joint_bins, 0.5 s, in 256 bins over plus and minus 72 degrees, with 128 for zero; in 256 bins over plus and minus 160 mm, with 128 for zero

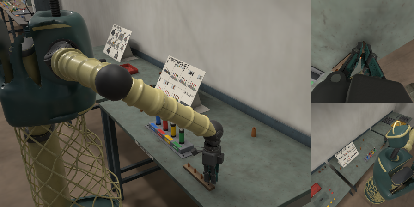R joints 116 68 29 98 95 52 -117, 636 -584 53, 0 0 -100, -65 -76 0, 8. Torso joints 820. Base. Camera 253 -1682 957, 13 89 -43, 98 -17 -5

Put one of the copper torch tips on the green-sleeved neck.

130 129 128 129 128 130 128 0 128 128 128 128
